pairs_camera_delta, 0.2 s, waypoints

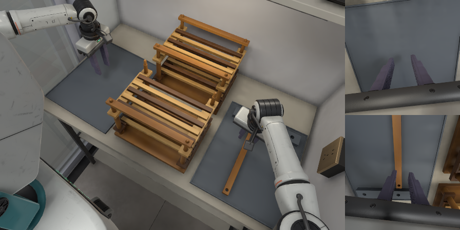R 263 83 846, 9 36 93, -79 -54 28, 31. L -285 -195 973, -4 51 86, -49 74 -46, 45. Base. Camera 846, 4 -51 -86

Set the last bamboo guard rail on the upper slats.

R: position x=+14 y=+12 z=+20 rotation rx=+0.2 ry=-3.3 rz=-5.6 | L: position x=+0 y=+0 z=+0
